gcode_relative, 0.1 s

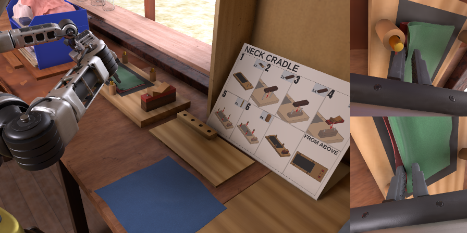R 604 54 947, 42 -16 -89, 83 -34 45, 12. L 663 199 947, 42 -17 -89, 83 -33 45, 12. Base. Camera -228 -685 1517, 72 41 -56, 50 -87 1

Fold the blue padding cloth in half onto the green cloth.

T1 G91 G1 X0.0 Y0.0 Z0.0 A0.0 B0.0 C0.0 S22.4
T2 G91 G1 X0.0 Y0.0 Z0.0 A0.0 B0.0 C0.0 S22.3
